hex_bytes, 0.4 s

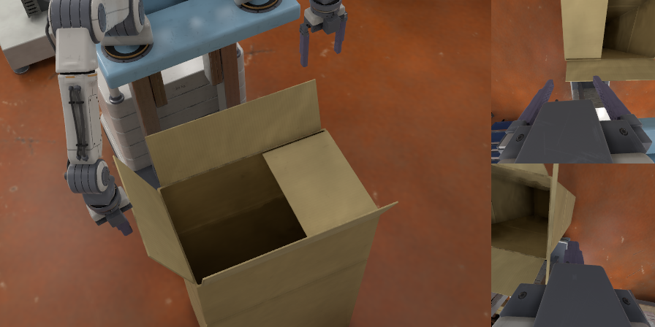R -317 1165 657, 9 99 8, -87 11 -48, 0. L 136 995 1020, 0 100 0, -89 0 -45, 80. Camera 2109, -3 81 58, 100 4 0

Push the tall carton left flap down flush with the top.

86743E75D8017D27E1FFF800801800800800800000
